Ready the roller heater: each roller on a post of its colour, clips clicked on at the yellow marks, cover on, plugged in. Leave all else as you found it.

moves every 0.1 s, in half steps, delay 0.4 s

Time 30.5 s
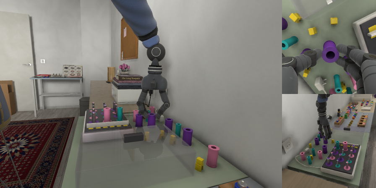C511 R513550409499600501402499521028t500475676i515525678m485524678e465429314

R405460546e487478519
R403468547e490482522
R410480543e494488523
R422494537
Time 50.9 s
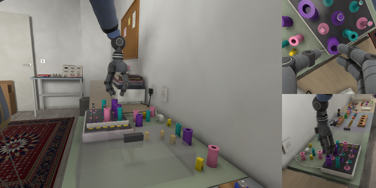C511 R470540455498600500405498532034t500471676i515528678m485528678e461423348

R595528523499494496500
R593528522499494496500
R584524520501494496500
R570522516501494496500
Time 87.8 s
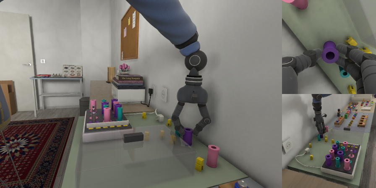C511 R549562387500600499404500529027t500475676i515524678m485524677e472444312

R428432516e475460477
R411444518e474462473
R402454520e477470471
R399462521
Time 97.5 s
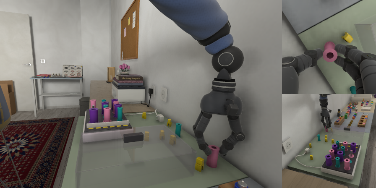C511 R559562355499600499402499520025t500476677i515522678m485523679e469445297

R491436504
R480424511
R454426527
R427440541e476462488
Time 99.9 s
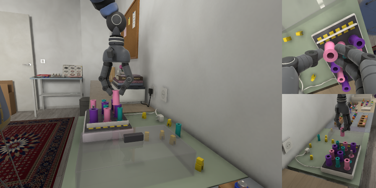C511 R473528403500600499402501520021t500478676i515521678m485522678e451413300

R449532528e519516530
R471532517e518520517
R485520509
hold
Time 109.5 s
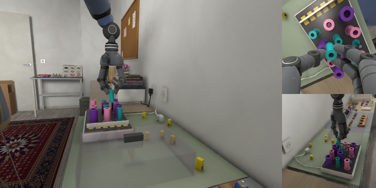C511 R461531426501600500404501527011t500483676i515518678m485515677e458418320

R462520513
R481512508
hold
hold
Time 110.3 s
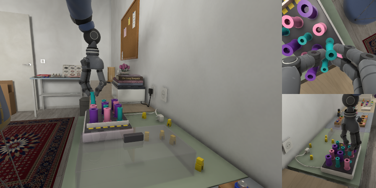C511 R441536432500600500404500529011t500483676i515518678m485515677e459418329

R496516501
R498520501
R498530501e509516506
R498534501i500487495m500490497e511518507
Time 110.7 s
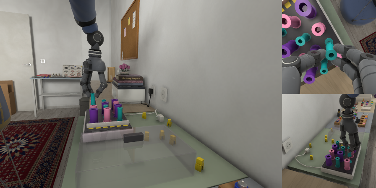C511 R442538433495600500404495529011t500483676i515518678m485515677e461421329

R498532501e513520505
R498528501
R498520501
R498510501
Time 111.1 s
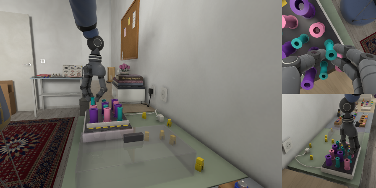C511 R442544433495600499404495529011t500483676i515518678m485515677e463424330

hold
hold
hold
R498502501t500506498i500494498m500495499
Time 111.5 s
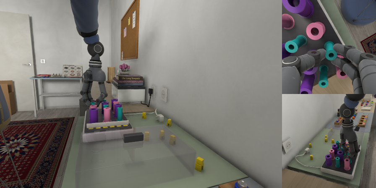C511 R442550433495600500404495529011t500483676i515518677m485515678e465428332

Rt500500501i500499500m500499500
Rt500499500i500501500m500502500
R498496501t500498500i500503500m500503500
R498482501t500497499i500504500m500504500
R498464499500502500500t500495500i500505500m500507500
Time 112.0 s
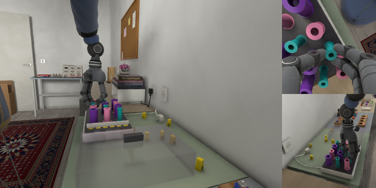C511 R442550433495600500404495529012t500483676i515518677m485515678e465428332

R505450497496512499500
R512446493494524498500t500497500i500501500
R526454488492530498500t500498500e484476490
R539466479490534497500e473462491
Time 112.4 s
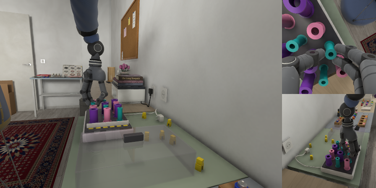C511 R442547433495600500405495530020t500479676i515523678m485520678e464426330

R546476475490536497500e469456494
R548482473491536496500e481472493
R553488472491536494500e487482495
R556494469491536496500e479472501
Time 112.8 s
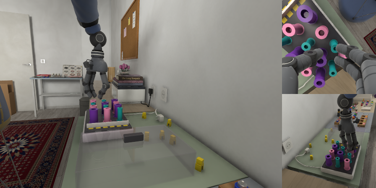C511 R448537429495600495413498549026t500475676i515524678m485524678e460419328

R558496470491536494500e481476501
R556498469492536492500e496494499
R558502470491536494500e506508500
R560504468491536494500
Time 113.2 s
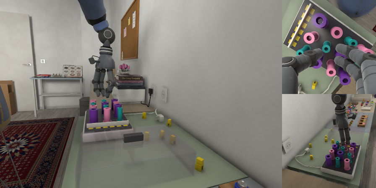C511 R460535423496599490430504571026t500475676i515524678m485524678e455412327

R558508468492534492500e502504507
R558510470492534490500e489486518
R558512470490536489500e495492519
R556514469490536489500e509510515
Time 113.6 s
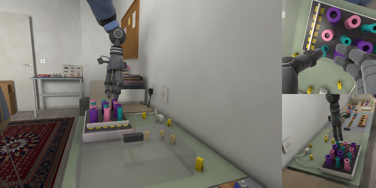C511 R473536415496599485453511587026t500475676i515524678m485524678e455413326

R558522468492534490500e516522508
R558524470492534490500e518524509
R555528471492534490500e522528512
R551532472493534488500
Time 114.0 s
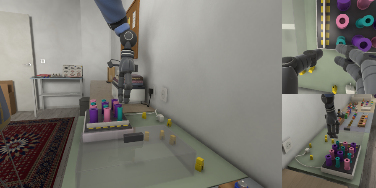C511 R487539408498598479479520596026t500475676i515524678m485524678e454412329

R548538473491534487500
R546544475491534487500
R539554479493532488500
R531560485495530488500e528544518
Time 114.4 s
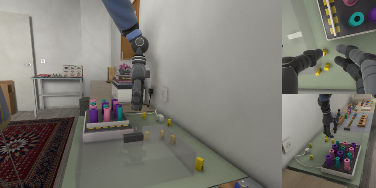C511 R498545402498597475503525597026t500475676i515524678m485524678e457415330

R517552492494522490500
R507538498496514493500
R500520500499506496500
hold
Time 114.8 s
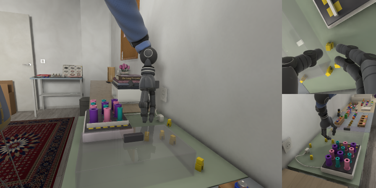C511 R508556396499595470529529591026t500475676i515524678m485524678e463424333

R496496501501500498500
hold
hold
Rt500490500i500495501m500495501
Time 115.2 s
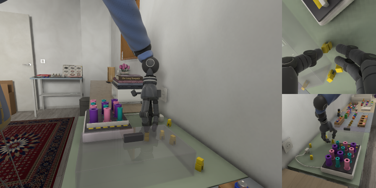C511 R510564395500595468539530587026t500475676i515524678m485524678e466430336

Ri500489496m500489496
Rt500489500i500489496m500489496
Rt500492500i500489496m500489496
Ri500491497m500491497
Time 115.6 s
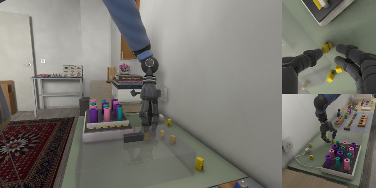C511 R510564395500595468539529587027t500475676i515524678m485524678e466429336

Ri500492497m500491497
Ri500492497m500492497
Ri500493498m500493498
hold
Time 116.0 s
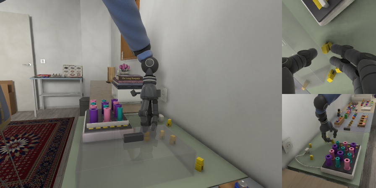C511 R510564395500595468539529587026t500461676i515509674m485509674e466429336

hold
hold
R498506499
R500514500
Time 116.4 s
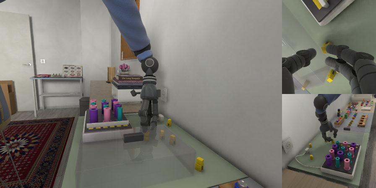C511 R510564395500595468539529587018t500460676i515500671m485500671e466429336

R499520502
R498520501
R496516501
R496510501
R498504501
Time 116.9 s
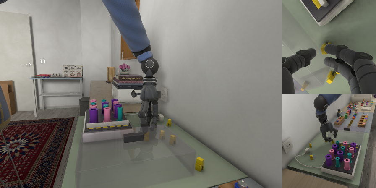C511 R510566395500595468539529587017t500460676i515500670m485500671e467432336

hold
hold
hold
Rt500508501i500496497m500497497
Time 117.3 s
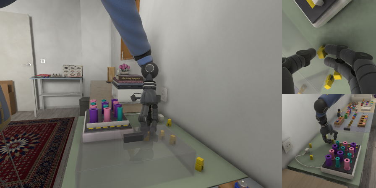C511 R510570395500595468539529587017t500460676i515500670m485500671e468433336

hold
Rt500506500m500497497
Rt500504499i500497497
Rt500506498i500496496
Rt500508498i500494496m500498499
Rt500509498i500492495
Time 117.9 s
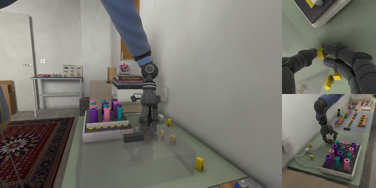C511 R510570395500595468539529587010t500465677i515498669m485498669e469434336

Rt500510497i500491494m500497498
Rt500511497
hold
hold
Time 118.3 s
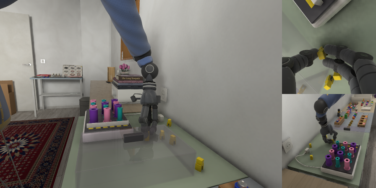C511 R510570395500595468539529587008t500467677i515499668m485497667e469434336

R498478501
R498458501e487478503
R498434501
R496424501500498500500
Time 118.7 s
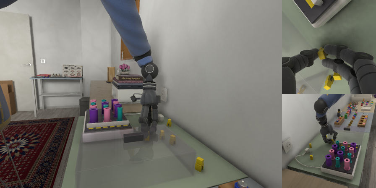C511 R510570395500595468539529587007t500468676i515499668m485495666e469434336

R496438501501486504500
R494462498503474511500
R494478500505468514500
R490484499505466514500e492486492
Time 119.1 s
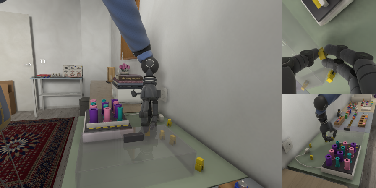C511 R510560396501595468539529587007t500469676i515499669m485495666e464426335

R485486500503464511500
R485486500505464512500
R484490500505464512500
R485490500505464512500
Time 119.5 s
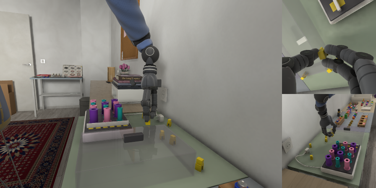C511 R509553395499596471519529594007t500469676i515499669m485495666e462422332

R484490500506464510500
R482490499506466510500e492490483
R482492499508466510500e491490485
R481492501508464510500e494494484
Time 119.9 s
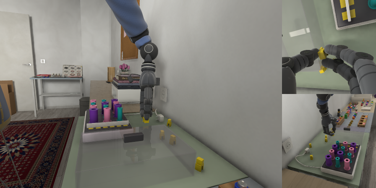C511 R506551395498597474489525596007t500469676i515499669m485495666e460419329

R482492499506464510500
R482494499506464510500
R482494499506464510500e502506476
R482494499506464508500e513522466
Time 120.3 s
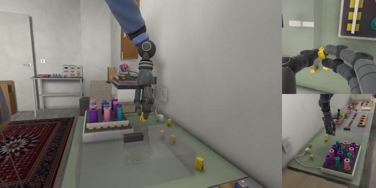C511 R503549395497597478466520592007t500469676i515499669m485495666e458416326

R482494499506464508500e511520466
R482496499506464508500e502506476
R479494501506464508500
R479494501507464506500
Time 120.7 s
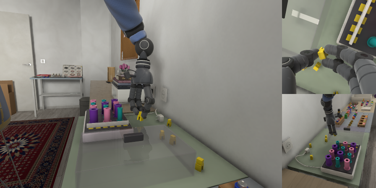C511 R499548395496598482437511577006t500469676i515499669m485495666e457417319

R479496501509464506500e509522465
R482496499507466506500e515530465
R490498499505480503500
R493496502501494502500
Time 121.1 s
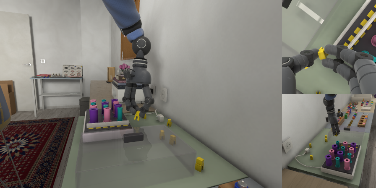C511 R495548395495599486418504557006t500469676i515499669m485495666e456416314

R496496501
hold
hold
hold
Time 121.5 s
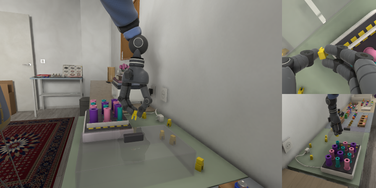C511 R493548394494599490408499540006t500469676i515499669m485495666e458420309

R489498501504484501500
R483496502505468503500
R480496499507462504500
R480496499507462504500
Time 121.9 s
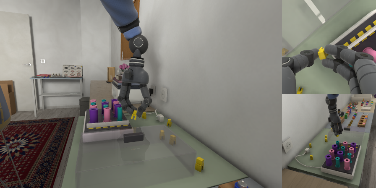C511 R492547394493599489408498540006t500469676i515499669m485495666e458420309

R480498499507464504500
R481498501509464504500e511528468
R481496501509464504500e511530466
R482498499507464504500
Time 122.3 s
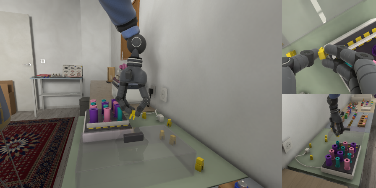C511 R490547394493599492402495522006t500469676i515499669m485495666e457419306

R479496501508462502500
R479498501510462503500
R480498499510464503500
R482500499508464502500
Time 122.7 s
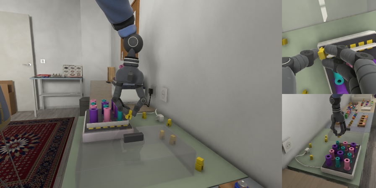C511 R486547394492600496401492493006t500469676i515499669m485495666e458422300

R482500499508464500500e509526473
R481500501508464500500e512536468
R482500499510464503500e505524472
R482498499510464501500
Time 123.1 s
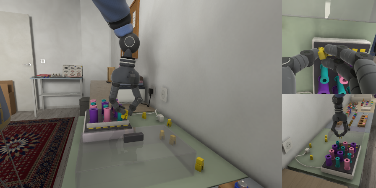C511 R481547394491600500408491462006t500469676i515499669m485495666e456423295

R482498499509464498500
R482500499508462500500
R484502500508462500500
R485502500511464499500
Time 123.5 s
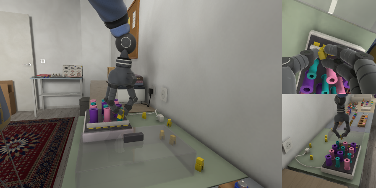C511 R478548394489599504420494440006t500469676i515499669m485495666e457427290

R484502500511464499500
R484502500509464498500e494502482
R485502500509464496500
R487502501509464496500
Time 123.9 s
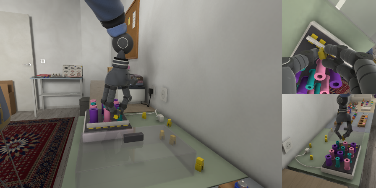C511 R475548394488599507441499419006t500469676i515499669m485495666e456428286

R490504499511464497500
R494506500511466497500
R496504501507480498500
hold
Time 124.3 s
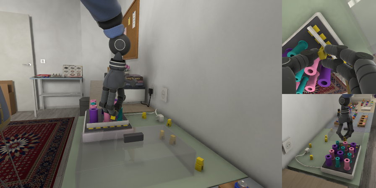C511 R472549394488599512465507406006t500469676i515499669m485495666e455428282

R498496501
hold
R498496501498500499500
R498500501500496492500
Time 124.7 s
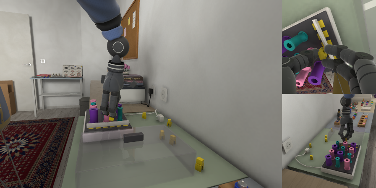C511 R471551393487598516488514402006t500469676i515499669m485495666e455431279

R498504501502494486500
R496504499501492482500e493492496
R496504499501492482500
R496506501
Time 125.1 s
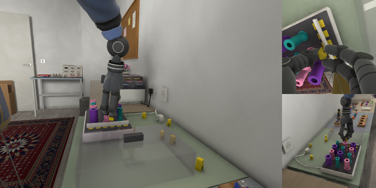C511 R471551393487598515488514402006t500469676i515499669m485495666e455430279

R498508501
R499510502
R498510501
R496512501
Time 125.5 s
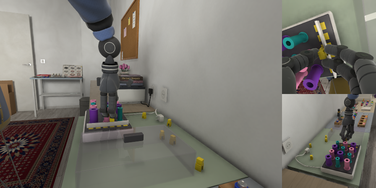C511 R471552393499599516496516401006t500469676i515499669m485495666e454429279

R496514499e512524493
R498508499e510524492
hold
R498498501
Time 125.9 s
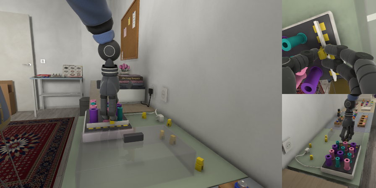C511 R471555393499599516495516401006t500469676i515499669m485495666e455430279

hold
Rt500490500i500499500m500504504
Rt500489500m500505504
Rt500489500i500501500m500507504
